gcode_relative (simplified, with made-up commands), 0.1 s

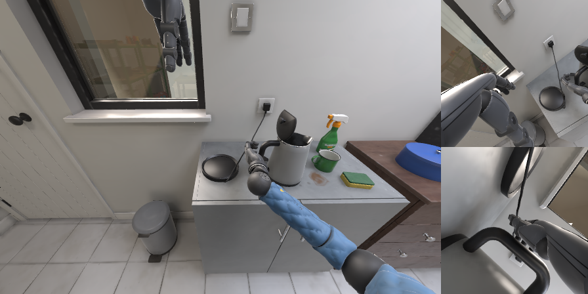R 672 -197 116, 67 -74 -6, 74 67 -5, 0, tips 67 95 79, 27 81 105, 6 85 111, -16 79 105. L 512 82 472, 0 0 -100, -100 0 0, 96, tips 17 13 122, 29 -106 123, 6 -107 125, -18 -107 121. Camera 158 -2 496, 83 -1 -56, -1 -100 0

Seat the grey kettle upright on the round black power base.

T1 G91 G1 X2.1 Y-3.4 Z0.4
